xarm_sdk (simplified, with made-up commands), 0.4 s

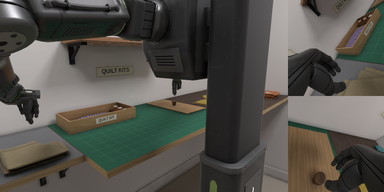R 529 -507 96, 0 0 -100, 66 -76 0, 31, tips 13 18 104, 20 61 105, 5 61 105, -8 34 55, -18 33 50. L 383 398 152, 25 -15 -96, -81 50 -30, 22, tips 13 -22 104, 18 -56 105, 3 -57 105, -10 -57 102, -24 -59 92. Base. Camera -329 532 336, 74 -65 -19, -66 -75 -2
right.set_servo_cartesian([528.5, -506.6, 96.4, -179.9, -0.1, 40.9])
right.set_gripper_position(326)
right.move_thumb(12.9, 17.5, 104.4)
right.move_index(20.3, 60.9, 105.4)
right.move_middle(5.2, 61.2, 105.2)
right.move_ring(-8.4, 34.0, 55.4)
right.move_little(-17.9, 32.8, 50.0)
left.set_servo_cartesian([383.0, 398.3, 151.5, -162.8, 0.3, -121.5])
left.set_gripper_position(232)
left.move_thumb(12.7, -22.1, 104.5)
left.move_index(17.8, -56.4, 105.2)
left.move_middle(3.0, -56.9, 104.9)
left.move_ring(-10.4, -56.9, 101.8)
left.move_little(-23.5, -58.8, 91.8)
base.move(0.0, 0.0, 0.0)

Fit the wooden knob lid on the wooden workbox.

right.set_servo_cartesian([528.8, -506.8, 62.6, -179.8, -0.2, 40.9])
right.set_gripper_position(447)
right.move_thumb(12.9, 11.5, 104.4)
right.move_index(20.3, 66.9, 105.4)
right.move_middle(5.2, 66.2, 105.2)
right.move_ring(-8.4, 34.2, 55.4)
right.move_little(-17.5, 32.9, 49.2)
left.set_servo_cartesian([382.9, 398.4, 151.5, -162.8, 0.2, -121.5])
left.set_gripper_position(234)
left.move_thumb(12.6, -21.4, 104.3)
left.move_ring(-10.7, -56.1, 102.3)
base.move(-0.2, -0.1, 0.0)
